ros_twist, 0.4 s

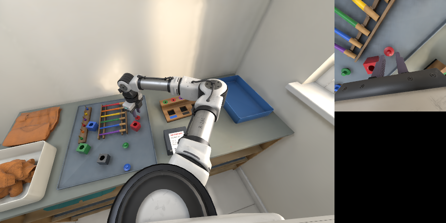R 716 137 878, 1 0 -100, 87 -49 1, 28. Base. Camera 245 -6 1464, 62 -5 -78, -7 -100 0

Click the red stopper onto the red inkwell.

twist: {linear: {x: -0.006, y: 0.004, z: -0.057}, angular: {x: 0.00, y: 0.00, z: 0.00}}
gripper: {position: 0.028}
cmd_vel: {linear: {x: 0.000, y: 0.000}, angular: {z: 0.000}}
